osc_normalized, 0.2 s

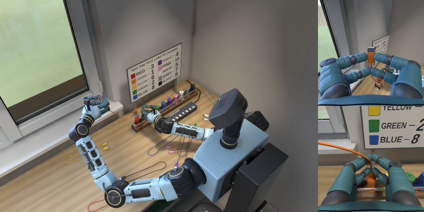R 666 -17 139, 99 0 -16, 0 -100 -1, 0, tips 19 -3 132, 19 8 132, -19 8 132, -19 -8 132. L 618 256 432, 56 -83 0, -83 -56 0, 10, tips 19 13 108, 19 -13 108, -19 -6 109, -19 6 109. Base. Camera -286 624 1294, 56 -44 -70, -64 -77 -2

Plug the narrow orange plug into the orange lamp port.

[-0.005, 0.001, 0.018, 0.000, 0.000, 0.000, 0.99, 0.000, 0.000, 0.000, 0.000, 0.000, 0.000, 0.000, 0.000, 0.000, 0.000, 0.000, 0.000, 0.000, 0.000, 0.000, 0.000, 0.000, 0.000, 1.00, 0.000, 0.000, 0.000, 0.000, 0.000, 0.000, 0.000, 0.000, 0.000, 0.000, 0.000, 0.000, 0.000, 0.000, 0.000]
